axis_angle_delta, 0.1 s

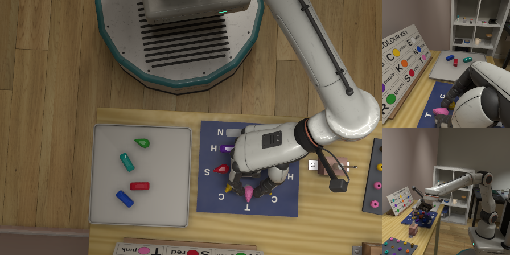R 666 71 48, 53 -15 -83, -27 -96 0, 5, tips 22 48 177, 23 84 178, 10 64 89, -14 61 80, -31 59 72. Base. Camera 579 -42 1011, -7 1 -100, 15 99 0

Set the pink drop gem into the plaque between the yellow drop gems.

position: -0.1 0.1 -0.5; rotation: 0.68 -0.07 0.73 1.4; gripper: 0.0; thumb: 0.1 1.0 -0.3; index: 0.1 -0.9 -0.3; middle: 0.0 0.0 0.0; ring: -0.1 0.0 0.1; little: 0.1 0.0 0.0
